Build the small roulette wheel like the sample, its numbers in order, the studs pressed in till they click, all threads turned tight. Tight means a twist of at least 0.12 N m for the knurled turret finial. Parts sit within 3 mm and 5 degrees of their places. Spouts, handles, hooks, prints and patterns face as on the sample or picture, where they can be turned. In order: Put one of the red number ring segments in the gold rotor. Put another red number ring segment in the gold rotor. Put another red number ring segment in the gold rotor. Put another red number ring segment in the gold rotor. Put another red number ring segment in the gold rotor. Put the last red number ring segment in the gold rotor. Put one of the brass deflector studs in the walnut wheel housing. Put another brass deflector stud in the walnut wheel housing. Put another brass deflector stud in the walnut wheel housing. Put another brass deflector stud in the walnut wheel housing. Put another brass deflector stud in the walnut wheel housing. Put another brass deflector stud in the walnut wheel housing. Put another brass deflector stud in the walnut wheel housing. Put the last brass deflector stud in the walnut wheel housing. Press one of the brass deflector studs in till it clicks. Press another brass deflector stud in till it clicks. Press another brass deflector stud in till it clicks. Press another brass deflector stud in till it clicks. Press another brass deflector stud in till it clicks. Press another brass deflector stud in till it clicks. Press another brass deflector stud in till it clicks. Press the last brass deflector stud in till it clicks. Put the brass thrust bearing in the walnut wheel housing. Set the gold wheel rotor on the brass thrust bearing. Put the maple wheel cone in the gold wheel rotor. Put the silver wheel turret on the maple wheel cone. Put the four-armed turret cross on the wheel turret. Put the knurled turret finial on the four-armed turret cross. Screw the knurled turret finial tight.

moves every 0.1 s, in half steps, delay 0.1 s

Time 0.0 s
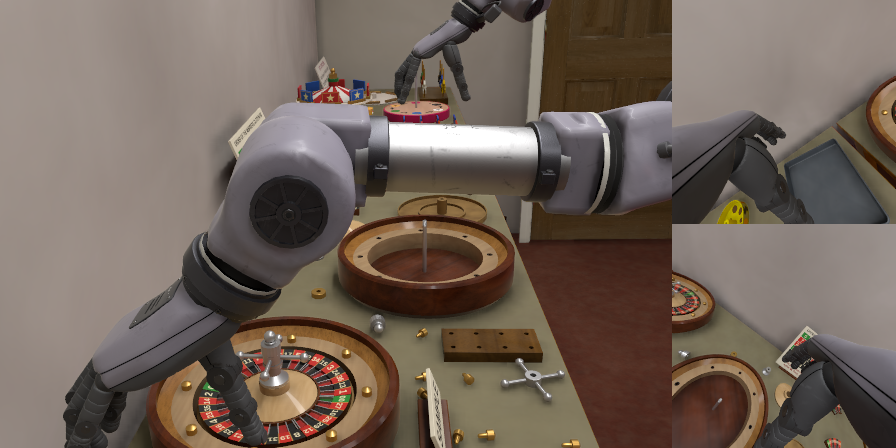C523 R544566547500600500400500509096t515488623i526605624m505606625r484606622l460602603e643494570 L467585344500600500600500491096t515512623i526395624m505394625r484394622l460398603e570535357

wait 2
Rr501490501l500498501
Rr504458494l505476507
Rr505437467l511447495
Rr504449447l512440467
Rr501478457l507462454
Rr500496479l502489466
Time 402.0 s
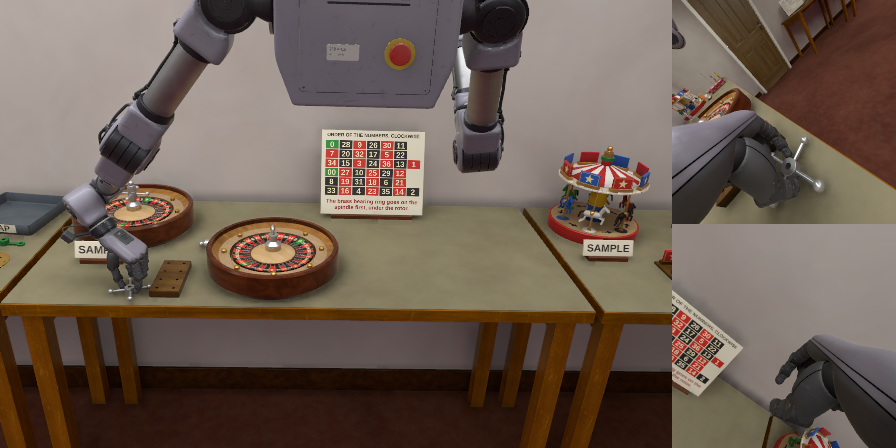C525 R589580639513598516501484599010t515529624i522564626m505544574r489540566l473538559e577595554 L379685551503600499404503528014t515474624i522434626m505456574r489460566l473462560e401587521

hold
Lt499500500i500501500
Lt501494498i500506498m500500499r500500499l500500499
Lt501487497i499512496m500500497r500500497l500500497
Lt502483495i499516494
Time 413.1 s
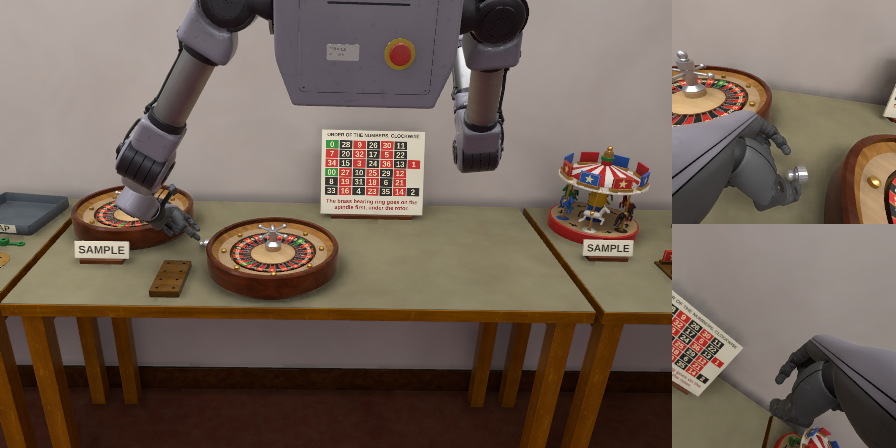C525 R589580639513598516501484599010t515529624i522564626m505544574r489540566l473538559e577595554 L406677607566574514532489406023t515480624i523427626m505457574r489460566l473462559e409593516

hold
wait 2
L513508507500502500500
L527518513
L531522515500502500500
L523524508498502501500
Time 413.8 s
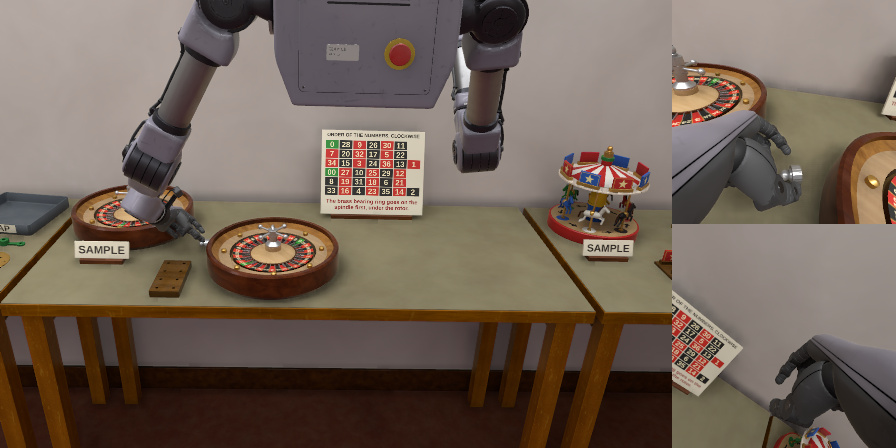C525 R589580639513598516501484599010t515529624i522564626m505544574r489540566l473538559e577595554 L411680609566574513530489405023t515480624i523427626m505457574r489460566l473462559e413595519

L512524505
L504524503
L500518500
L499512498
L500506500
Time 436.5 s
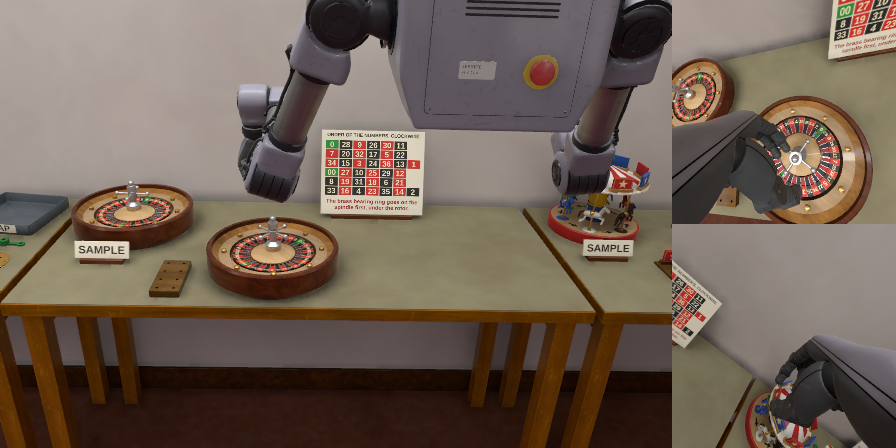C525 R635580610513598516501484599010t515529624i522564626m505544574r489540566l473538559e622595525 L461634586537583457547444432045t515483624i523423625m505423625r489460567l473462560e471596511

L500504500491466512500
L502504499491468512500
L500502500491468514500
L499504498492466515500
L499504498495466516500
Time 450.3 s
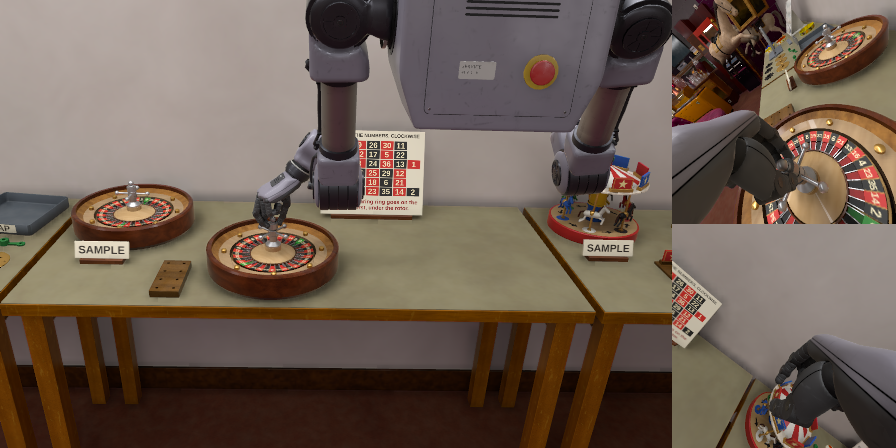C525 R635580610513598515501484599010t515529624i522564626m505544574r489540566l473538559e622595525 L462656586500600500599500513016t515469624i522438625m505437625r489460561l473462556e501603506

L501502497500604500500l500499498
L501502497500604500500r500499497l500499498
L501502497502606499500
L499502498502606499500r500499498l500499498
L499500498502608499500
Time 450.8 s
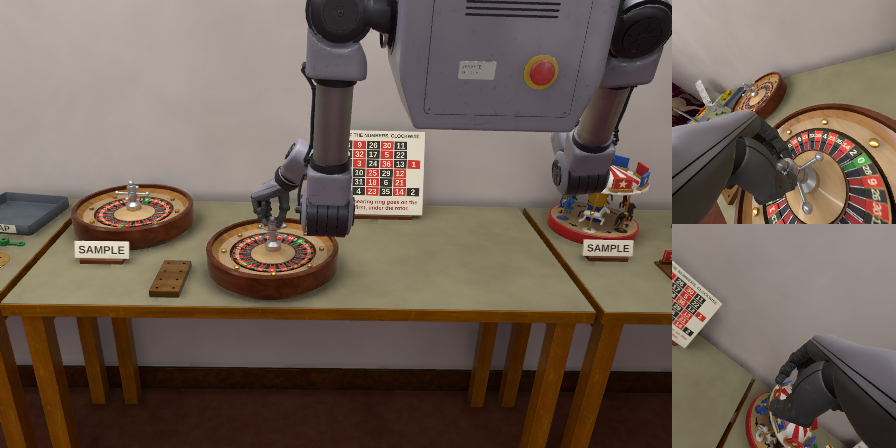C525 R635580610513598515501484599010t515529624i522564626m505544574r489540566l473538559e622595525 L462656585500600500568500426016t515469624i522438625m505437625r488459558l473461553e491605485

L499500498500604500500
L499502498499606498500r500499499l500499499
L499502498499608498500
L496500497501608497500
L496502497501608497500
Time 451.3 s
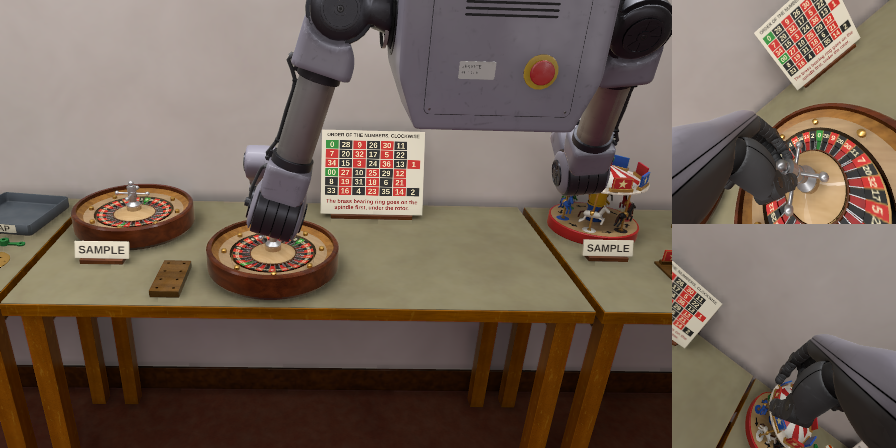C525 R635580610513598515501484599010t515529624i522564626m505544574r489540566l473538559e622595525 L462656585499600500478499402016t515469624i522438625m505437625r488458556l472460551e467599483

L497502499499606498500
L497500499497608499500
L497500499498608496500
L497502499498606496500
L498502501497608499500
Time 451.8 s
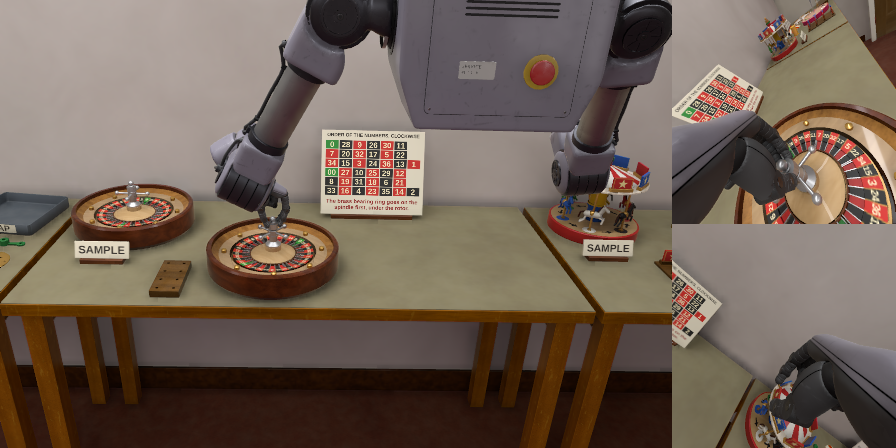C525 R635580610513598516501484599010t515529624i522564626m505544574r489540566l473538559e622595525 L462656585500600501407500463016t515469624i522438625m505437625r488458556l472460551e460593505

L498500501498606501500
L500500500497606499500
L500500500497606499500
L500500500498586501500
L500500500498562501500
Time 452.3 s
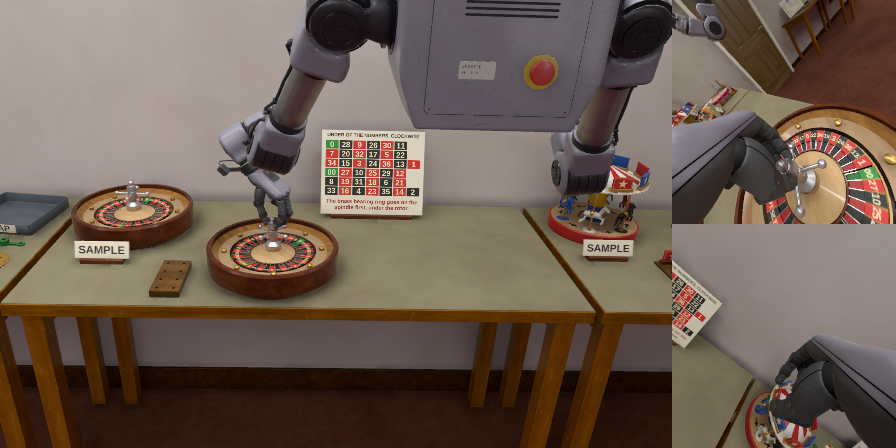C525 R635580610513598516501484599010t515529624i522564626m505544574r489540566l473538559e622595525 L461656585501600501416500554016t515469624i522438625m505437625r488458556l472460551e473586532

L500500500496534502500
hold
L502500499498502501500
hold
Lt501480494i499510497m500510496
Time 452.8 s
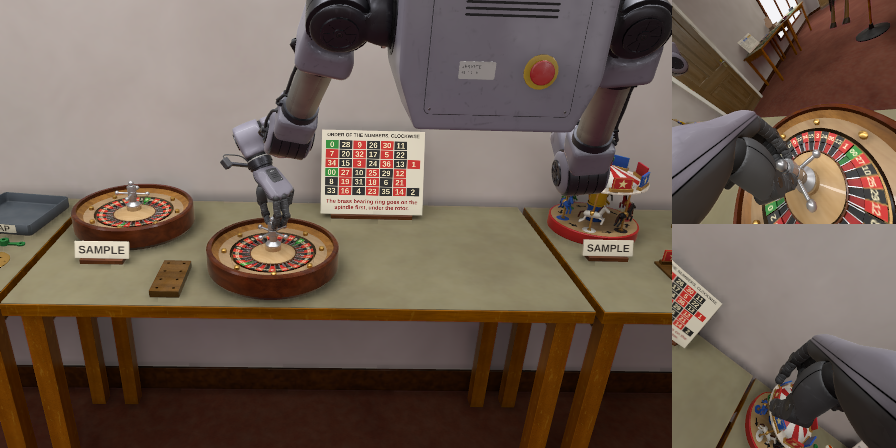C525 R635580610513598516501484599010t515529624i522564626m505544574r489540566l473538559e622595525 L461656585500600500429500570017t515470624i522438625m505437625r488458556l472460551e476584536

Lt500493498i500504499m500504499
Lt500501500i500499500m500499500
hold
Li500499500m500499500
Lt500500499i500499500m500499500
Lt500502500i500497500m500497500
Lt500503500i500496500m500496500
Lt500503500
Lt500502500
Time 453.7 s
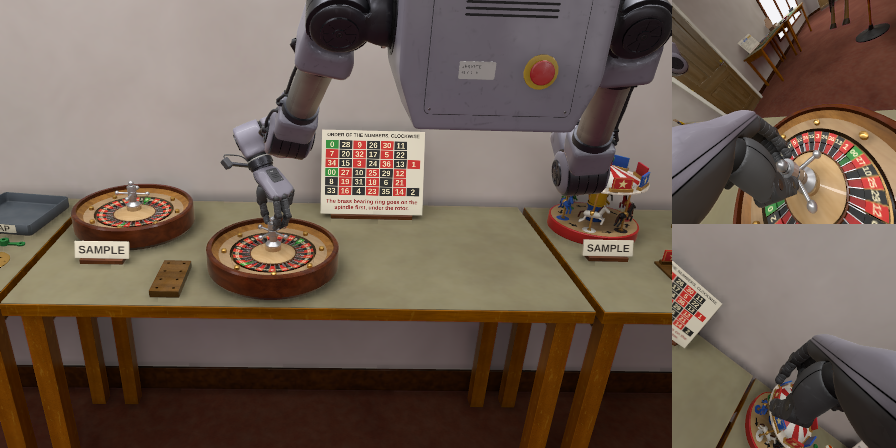C525 R635580610513598516501484599010t515529624i522564626m505544574r489540566l473538559e622595525 L462657585500600500429500570027t515474624i522433625m505432625r488458556l472460551e476584536

L500500500500496500500r500502505l500501504
L500500500500478500500i500499500r500503506l501503505
L497500499500456500500r500502507l501502506
L497500499500428500500r500500505l500501504
L499500498500406500500m500499500r500500504l500500503
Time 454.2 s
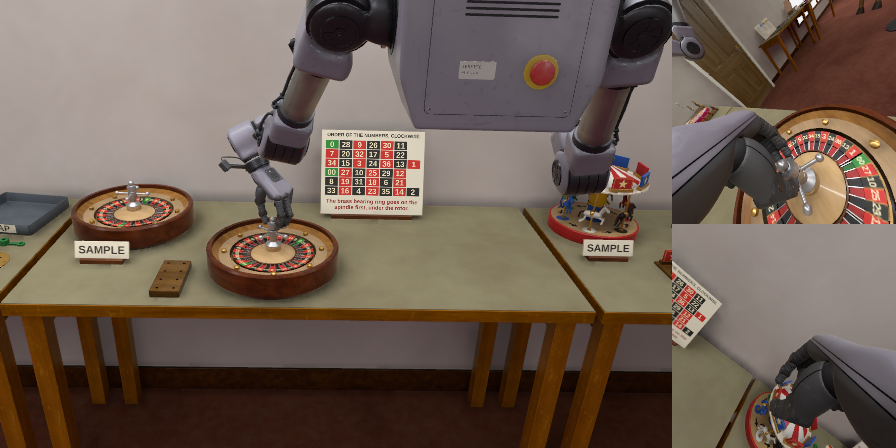C525 R635580610513598516501484599010t515529624i522564626m505544574r489540566l473538559e622595525 L462657585500600500411500545029t515475624i522431625m505432625r489460564l473462557e471587529

L499500498502396499500l500500502
L501500497502394499500t500500501
L502500499502392499500
L502500499502390499500
L502500499504392498500
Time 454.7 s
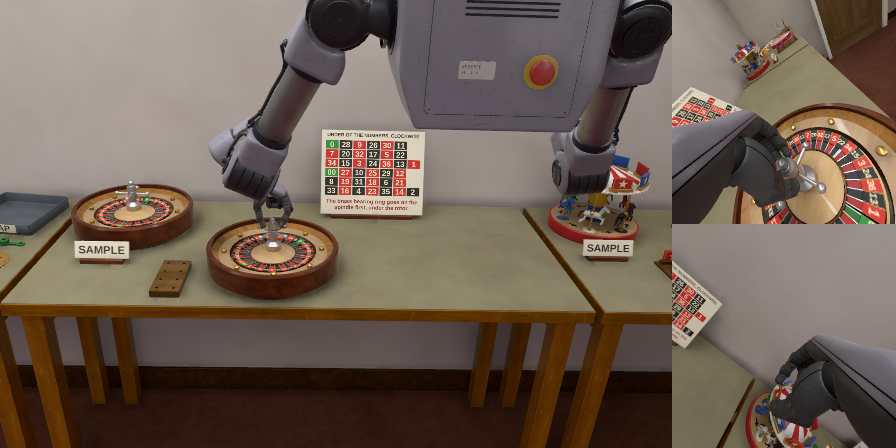C525 R635580610513598515501484599010t515529624i522564626m505544574r489540566l473538559e623595525 L462657585499600499412498452029t515476625i522431625m505431625r489460566l473462559e460594500

L503500501504396498500
L503500501502394499500
L503500501503392501500
L503500501503394501500
L501500502501394502500
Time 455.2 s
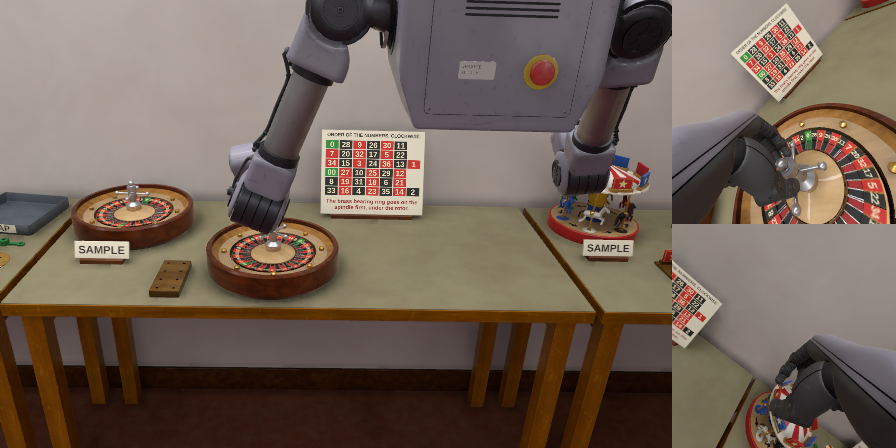C525 R635580610513598515501484599010t515529624i522564626m505544574r489540566l473538559e622595525 L462657585501600499490499401029t515475625i522431625m505431625r489460566l473462559e472601482

L501500502501396502500
L502500504502394504500
L501500502499394503500
L502498504499392503500
L499498503499392503500
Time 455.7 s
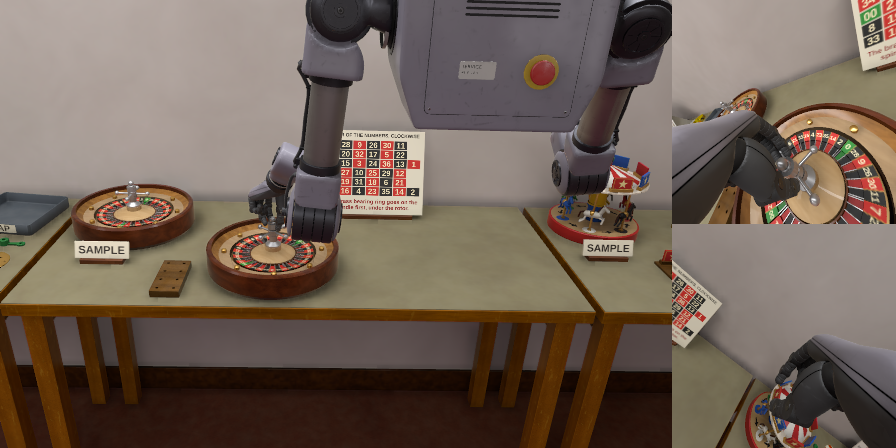C525 R635580610513598516501484599010t515529624i522564626m505544574r489540566l473538559e622595525 L462657585502600500576499435029t515475625i522431625m505431625r489460566l473462559e494605488

L501500502499392503500
L501500502499392503500
L499498503497398504500
L498496501496416502500
L500496500498440501500
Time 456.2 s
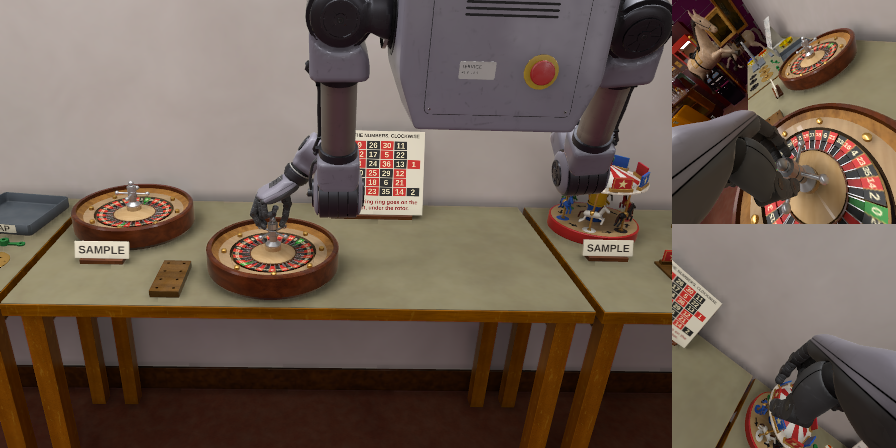C525 R635580610513598516501484599010t515529624i522564626m505544574r489540566l473538559e622595525 L462657586500600501598499521029t515475625i522431625m505431625r489460566l473462559e501602510

L500500500498468501500
L500500500
hold
hold
Lt500497500i500501500m500502500
Lt500494500i500505500m500505500
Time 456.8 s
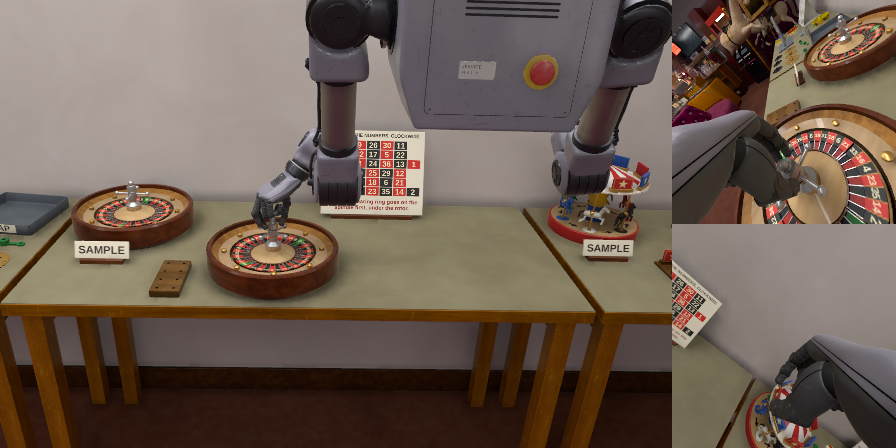C525 R635580610513598516501484599010t515529624i522564626m505544574r489540566l473538559e622595525 L462656585500600500594500534029t515475625i522431625m505431625r489460566l473462559e501600514

Lt500494500
Lt500494500i500505500m500505500
Lt500500499i500501500m500505500
Lm500505500
Lt501492498i500504499m500502499
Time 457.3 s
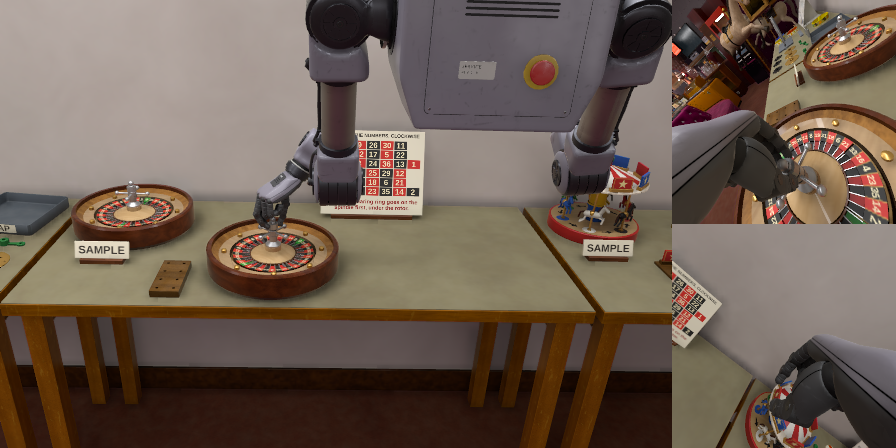C525 R635580610513598516501484599010t515529624i522564626m505544574r489540566l473538559e622595525 L462656585500600500594500534020t515472625i522435626m505437626r489460566l473462559e501600514

Lt502481495i499508498m500505497r500499498l500500498
L500500500500502500500t502480495i499509498m500505497r500500497
L500500500500520500500t502479494i499510497m500508497r500500497l500500497
L500500500500544500500t502478493i499511496m500509496r500500497
L500500500500574500500i499512496r500500497l500500498
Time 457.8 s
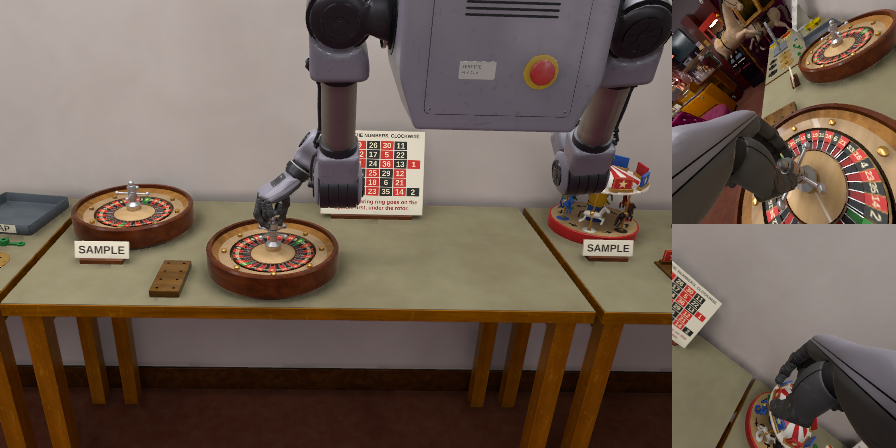C525 R635580610513598515501484599010t515529624i522564626m505544574r489540566l473538559e622595525 L462656585500600500598500519017t515469624i522436625m505438625r489460562l473462556e502602510

L500502500500594500500t503477492m500510496r500500497l500500498
L499500498502604499500t503476491i499513496r500500497l500500498
L499500498502606499500t504474490i499514496m500511495r500499497l500499498
L499502498502606499500t504471488i499515495m500512494l500499498
L500500500500604500500r500499498l500499498
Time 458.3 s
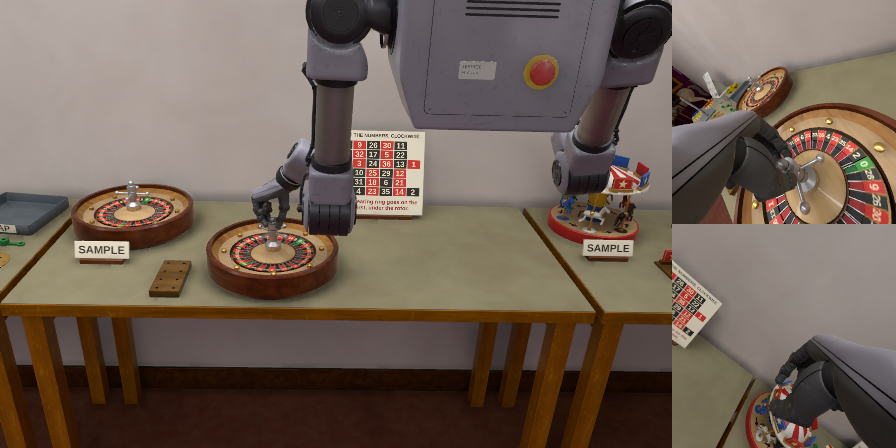C525 R635580610513598515501484599010t515529624i522564626m505544574r489540566l473538559e622595525 L462657585500600500575500433016t515468624i522436625m505438625r488459558l473461553e495605488

L500500500500606500500t504472489r500499499l500499498
L500500500502606499500i499516495r500499499
L500500500501606497500
L500500500501604497500
L500502500499604498500
